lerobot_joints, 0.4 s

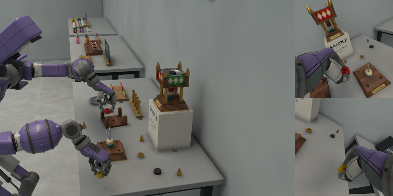R joints 105 53 -69 84 58 -64 36, 656 -300 67, 0 0 -100, 100 -5 0, 14, tips 15 26 124, 15 66 125, 7 45 63, -10 43 56. L joints 117 25 -69 97 51 -92 83, 611 27 186, 6 -22 -97, -96 -26 0, 14, tips 16 -26 124, 15 -66 125, 7 -44 63, -10 -43 56. Torso joints 335. Base. Camera 929 -1289 833, -9 91 -40, 99 11 2
{"right_j1.pos": 104.6, "right_j2.pos": 52.7, "right_j3.pos": -69.2, "right_j4.pos": 84.3, "right_j5.pos": 57.6, "right_j6.pos": -63.8, "right_j7.pos": 36.1, "right_grip.pos": 15, "right_thumb_x.pos": 15.4, "right_thumb_y.pos": 26.2, "right_thumb_z.pos": 124.2, "right_index_x.pos": 14.8, "right_index_y.pos": 66.4, "right_index_z.pos": 125.3, "right_middle_x.pos": 6.7, "right_middle_y.pos": 44.6, "right_middle_z.pos": 63.2, "right_ring_x.pos": -10.2, "right_ring_y.pos": 42.7, "right_ring_z.pos": 55.7, "left_j1.pos": 117.3, "left_j2.pos": 25.5, "left_j3.pos": -69.1, "left_j4.pos": 97.0, "left_j5.pos": 51.4, "left_j6.pos": -92.2, "left_j7.pos": 82.9, "left_grip.pos": 14, "left_thumb_x.pos": 15.7, "left_thumb_y.pos": -26.4, "left_thumb_z.pos": 124.1, "left_index_x.pos": 14.9, "left_index_y.pos": -66.0, "left_index_z.pos": 124.9, "left_middle_x.pos": 6.6, "left_middle_y.pos": -44.3, "left_middle_z.pos": 62.9, "left_ring_x.pos": -10.1, "left_ring_y.pos": -42.6, "left_ring_z.pos": 55.8, "t1.pos": 334.7, "forward.pos": 0.0, "left.pos": 0.0, "turn_left.pos": 0.0}

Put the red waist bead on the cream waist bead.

{"right_j1.pos": 104.6, "right_j2.pos": 52.7, "right_j3.pos": -69.2, "right_j4.pos": 84.3, "right_j5.pos": 57.6, "right_j6.pos": -63.9, "right_j7.pos": 36.2, "right_grip.pos": 0, "right_thumb_x.pos": 16.5, "right_thumb_y.pos": 44.2, "right_thumb_z.pos": 119.3, "right_index_x.pos": 17.5, "right_index_y.pos": 48.8, "right_index_z.pos": 120.1, "right_middle_x.pos": 6.7, "right_middle_y.pos": 44.6, "right_middle_z.pos": 63.1, "right_ring_x.pos": -10.2, "right_ring_y.pos": 42.8, "right_ring_z.pos": 55.6, "left_j1.pos": 117.8, "left_j2.pos": 13.1, "left_j3.pos": -69.7, "left_j4.pos": 81.8, "left_j5.pos": 50.5, "left_j6.pos": -84.6, "left_j7.pos": 73.1, "left_grip.pos": 0, "left_thumb_x.pos": 17.4, "left_thumb_y.pos": -45.9, "left_thumb_z.pos": 118.2, "left_index_x.pos": 18.2, "left_index_y.pos": -48.5, "left_index_z.pos": 119.0, "left_middle_x.pos": 6.6, "left_middle_y.pos": -44.4, "left_middle_z.pos": 62.8, "left_ring_x.pos": -10.1, "left_ring_y.pos": -42.6, "left_ring_z.pos": 55.7, "t1.pos": 334.8, "forward.pos": 0.0, "left.pos": 0.1, "turn_left.pos": 0.0}
